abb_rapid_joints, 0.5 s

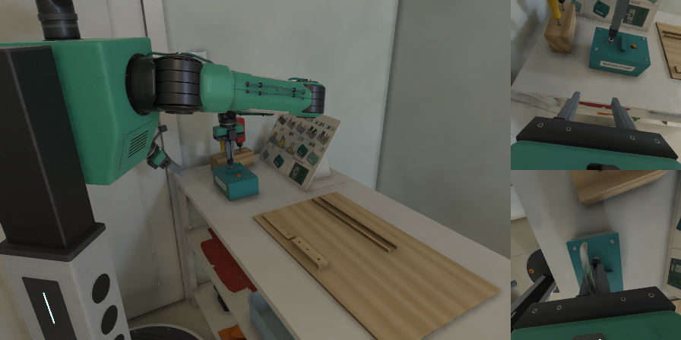R joints 73 45 -89 103 -105 82 -158, 561 -212 135, 0 0 -100, 61 -79 0, 6. L joints 12 16 -46 122 19 -72 3, 453 -40 109, 43 -54 -72, -78 -62 -1, 60. Torso joints 709. Base. Camera -644 -570 610, 90 19 -40, 20 -98 -3
T_ROB_R: MoveAbsJ [72.7,44.7,-88.8,103.3,-104.8,82.1,-158.2], vmax, fine, tool0;
T_ROB_R: g_MoveTo 6.2;
T_ROB_L: MoveAbsJ [11.6,16.4,-46.4,122.0,18.9,-72.5,3.5], vmax, fine, tool0;
T_ROB_L: g_MoveTo 59.7;
Set_torso [708.9];
Set_base [0.0,0.0,0.0];

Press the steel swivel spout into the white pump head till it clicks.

T_ROB_R: MoveAbsJ [71.7,44.4,-89.3,102.6,-105.7,81.0,-158.4], vmax, fine, tool0;
T_ROB_R: g_MoveTo 0.0;
